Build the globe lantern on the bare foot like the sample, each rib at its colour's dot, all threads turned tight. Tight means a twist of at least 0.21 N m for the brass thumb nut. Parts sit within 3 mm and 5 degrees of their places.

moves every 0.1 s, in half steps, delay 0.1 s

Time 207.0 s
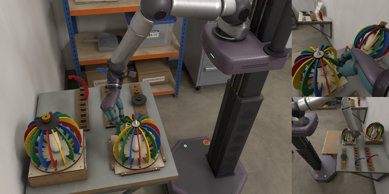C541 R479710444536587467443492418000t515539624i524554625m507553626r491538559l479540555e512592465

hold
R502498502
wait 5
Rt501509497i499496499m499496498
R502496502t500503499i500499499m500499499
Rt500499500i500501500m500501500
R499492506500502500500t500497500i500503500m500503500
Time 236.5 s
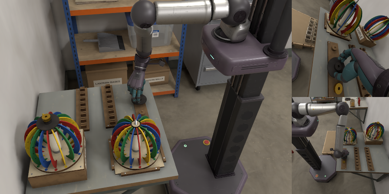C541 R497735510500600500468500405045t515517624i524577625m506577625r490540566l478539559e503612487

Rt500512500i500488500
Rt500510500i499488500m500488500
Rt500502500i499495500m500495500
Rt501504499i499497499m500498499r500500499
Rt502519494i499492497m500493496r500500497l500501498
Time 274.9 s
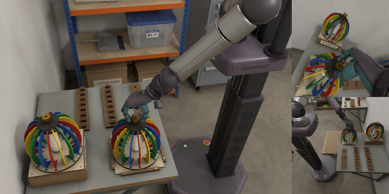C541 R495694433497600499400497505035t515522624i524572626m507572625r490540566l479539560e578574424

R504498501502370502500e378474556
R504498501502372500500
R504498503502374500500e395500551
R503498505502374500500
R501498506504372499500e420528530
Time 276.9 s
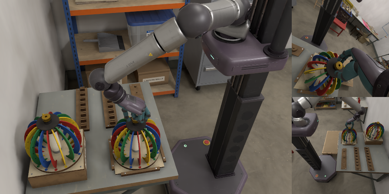C541 R495694432500600500600500503035t515522624i524572626m507572625r490540566l479539560e539591434

R501496504500502500500t500505500i500494500m500495500
R501496504500504500500
R501496504500508500500i500494500m500495500
R502498502500512500500t500504500i500498499m500496500
R502498502500518502500
R502498502500526502500t500503499i499495499
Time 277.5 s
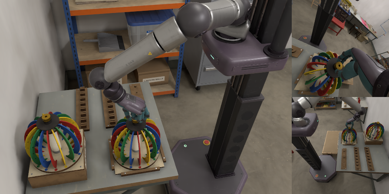C541 R495693432500600500600500498024t515527624i524567626m507566626r490540566l479539560e538590434

R501498504500540500500t501511496i498491498m499494497r500500497l500500498
R501498504500558500500t502520494i498487497m499490496l500500497
R501498504498584500500t503519494r500500497
R502498502498608502500r500500497l501500497
R502498502498624500500t504518495r500500497e503458517
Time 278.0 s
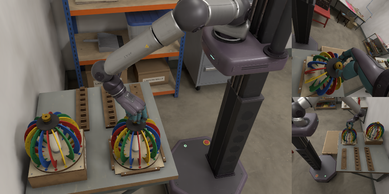C541 R495693433500600500591500458021t513529623i524565625m506564625r490540563l479539557e537587436

R502498502500628500500t504516495i498490497m500493497r500500497l501501498
R502498502500630500500t504515496m500494498r500500497l500500498
R504498503500630502500t503513496i498491497m500495498l500500498
R504498503498630502500t502513497i499492498r500501497l500500498
R504498503498628502500t502512497i499493498m500496499l500501498e549452495
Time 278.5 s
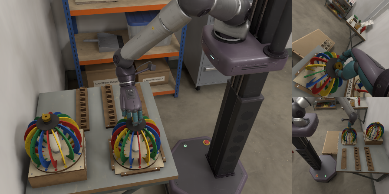C541 R495694433500600500517500401021t514528624i524564625m506564625r490540559l479540553e540576439

R504498503498628500500
R504498503500626500500t503512497r500501499l500501499e573468475
R504498503500626500500m500497498l500501499
R504498501500624502500
R504498501500624502500r499502499e609502450
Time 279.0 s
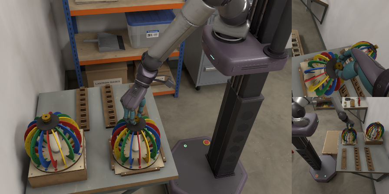C541 R495694433500600500429500429021t514528624i524564625m506564625r490541556l478541551e552568437

R504498501500626502500
R502498500500626500500t503513497m499495499
R502498498502626500500t503514497i498492498
R502498498502624500500
R502498498502622500500t503513497m500497499e563564459
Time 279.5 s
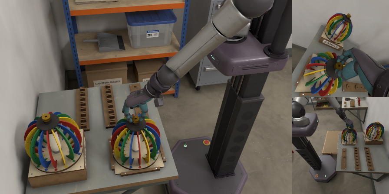C541 R496694433500600500401500516021t515528624i524565625m506563625r490543556l478541551e574570426

R502500498500620502500t502512497
R500500498500620502500t502510497i499493498m501498499
R500500498500624500500t502509498
R500500500500626498500t502508498i499494498m500498499
R498498500500628498500
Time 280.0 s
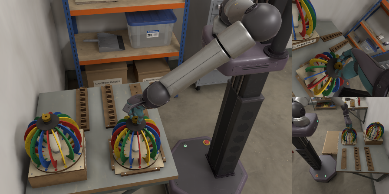C541 R496694433499600499453500588022t514528624i524565626m506565625r490543556l478541551e580584419

R498500500500628498500
R498498502500628498500t503510497i499492498m500496498
R500498502500630498500t503511497
R500498502500630500500t502512497i499491498
R497498504500626500500t502513497i498490498m500495499
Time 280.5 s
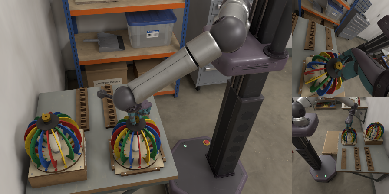C541 R496694432499600500547500589021t515529624i524566625m506564624r490543556l478541551e561594421

R499498504498602500500t502513496
R499498504498576498500
R499498504498542500500t503511497i499492497m500496498
R500498502498520500500t502510498i499493498m500497499
Rt502509498m500498499
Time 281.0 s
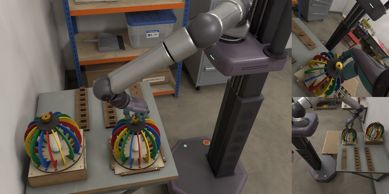C541 R495694432500600500590500545021t514528624i524565626m506564625r490543556l478541551e546595427

Rm500497499
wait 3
R502498502500498500500t501504499i499496499m500499499
R501498504500496500500t500499500i500499500m500499500
R502498502500492500500t500498500i500502500m500502500
R502500502500488500500t500496500i500504500m500504500
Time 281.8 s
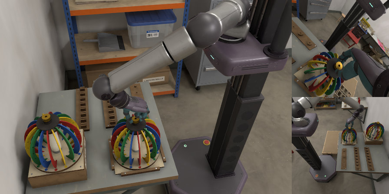C541 R495694432500600500589500545023t514527624i524566626m506565625r490543556l478541551e545595428

R502500502500474500500t500494500i500507500m500507500r500499502l500499501
R502500502500458500500t501496500r501497503l501497503
R504498503500426502500i500502499m500503500r500498506l501498505e553502472
R504498503500400502500r500499504
R504498503500380502500
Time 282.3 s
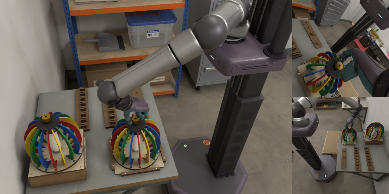C541 R495694432500600499571500570035t515522624i524572625m506572625r490540560l479539555e549595425

R502498502502374500500r500500502l500500502
R502496502502370500500
R502496502502370500500r500500502l500500502
R504496503502370500500r500500502
R504498503500372502500r500500502l501500502
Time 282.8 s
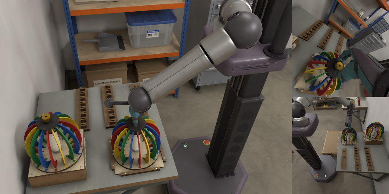C541 R495694432500600500485500599035t515522624i524572625m506572625r490540564l478539558e570590419

R504498503500374502500r500500502
R501498504500376502500
R503498505500378502500
R501498504500380502500
R504498503500378502500
